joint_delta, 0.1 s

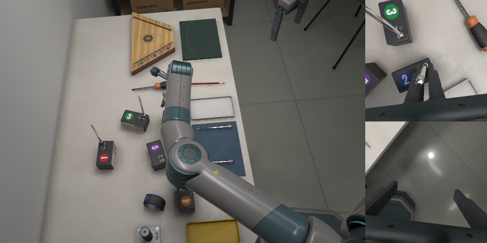R joints 98 39 -83 70 -88 103 -148, 720 -335 213, 0 0 -100, 0 -100 0, 128. L joints 95 21 -104 64 86 -77 -105, 806 195 72, 20 12 -97, 52 -86 0, 9. Torso joints 629. Camera 228 550 1126, 41 -30 -86, -64 -77 -4

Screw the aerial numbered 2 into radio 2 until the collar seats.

R501499500498500501499500 L490550522540519557149491 T499
